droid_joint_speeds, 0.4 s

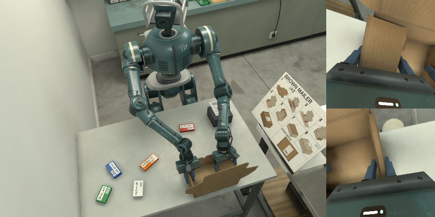R joints 79 8 -106 48 72 -51 -131, 671 -88 37, 44 0 -90, 4 -100 3, 24. L joints 55 1 -36 48 19 -73 -149, 677 103 50, 42 0 -91, 7 -100 3, 88. Torso joints 437. Base. Camera 1217 -277 1284, -64 11 -76, 25 96 -8

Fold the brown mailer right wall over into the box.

[-0.04, -0.13, 0.06, -0.30, 0.09, 0.01, -0.21, 0.78, 0.00, 0.00, 0.00, 0.00, 0.00, 0.00, 0.00, 0.20, 0.000, 0.000, 0.000, 0.000]
